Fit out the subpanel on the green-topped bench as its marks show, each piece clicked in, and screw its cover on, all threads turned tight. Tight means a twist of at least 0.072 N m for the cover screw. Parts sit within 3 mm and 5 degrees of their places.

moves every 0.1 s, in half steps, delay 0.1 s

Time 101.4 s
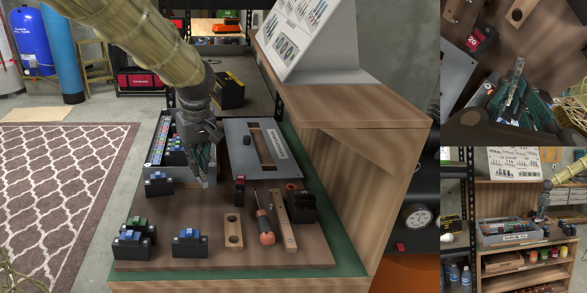C530 R489608418500599513409506458009e446486320

R500482566496510501500
R500492578496512501500
R499498594496514501500e508498595
R499500604496516501500e507502604
R498498609496516499500e503504611
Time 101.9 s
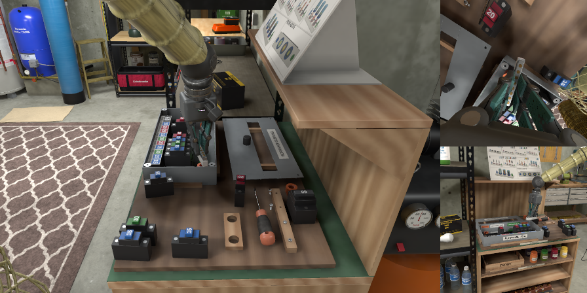C530 R489604437500600510406503467009e447483339

R499500611496516499500e500508613
R497502611496516499500e499514611
R498504609496518499500
R500508608496518499500
R500514606496516499500
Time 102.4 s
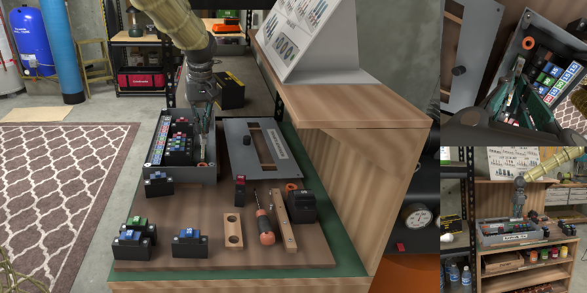C530 R488604464500600505402501480009e447486369

R498522596496514499500
R497528582497512499500
R500534566500510500500
R500538549500508500500e504542547
R500540530499506498500
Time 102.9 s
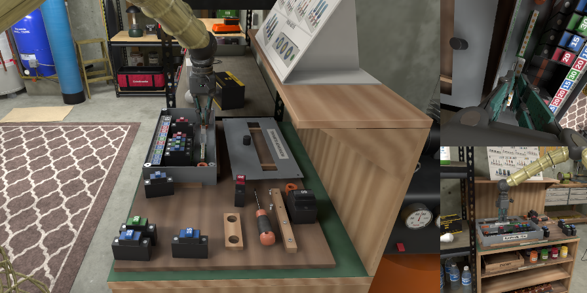C530 R488611491500600501400500495009e444495395

R501534515
R500524506500500500500
R501516502
R500510500
hold
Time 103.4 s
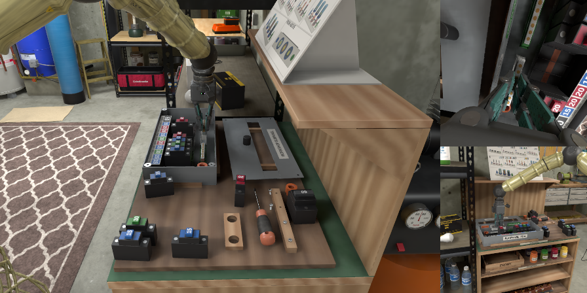C530 R488619496500600500400500497009e445502401

hold
hold
R500500500
hold
hold
